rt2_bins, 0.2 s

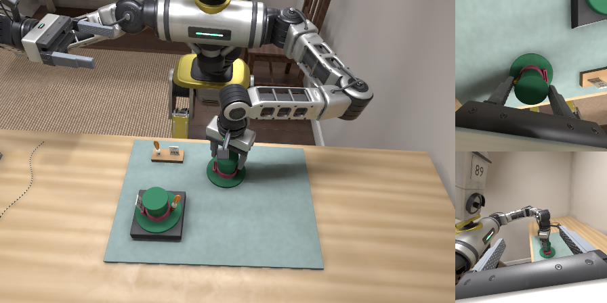R 324 -215 1191, 3 100 -7, 100 -3 6, 110. L 399 75 926, 0 0 -100, -41 -91 0, 69. Base. Camera 845 50 1567, -59 3 -81, -4 100 7

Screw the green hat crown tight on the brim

0 128 128 128 128 128 128 0 128 128 128 128 128 211 95 128 128 128
